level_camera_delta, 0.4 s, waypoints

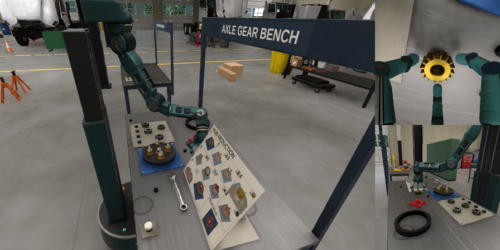R 89 687 873, 0 100 0, -7 0 100, 72, tips 0 -45 152, 38 22 153, -38 22 152. Base. Camera 708, 1 49 87, 100 -2 0

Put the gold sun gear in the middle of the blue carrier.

R500500500500500500486t500508500i492495500m506497500 B500500500
